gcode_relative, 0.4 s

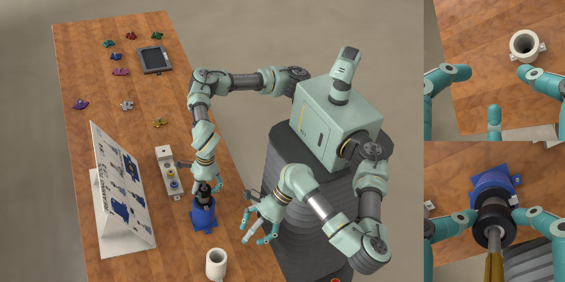R 515 -16 176, 0 0 -100, -87 -49 -1, 43, tips 0 -29 145, 26 15 146, -25 15 146. L 493 255 249, 60 5 -80, 1 -100 -6, 58, tips 0 37 147, 32 -19 147, -32 -18 147. Base. Camera 1001 939 1510, -33 -62 -71, -90 44 3

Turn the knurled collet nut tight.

T1 G91 G1 X0.1 Y0.0 Z-0.3 A0.0 B0.0 C-23.3 S28.2
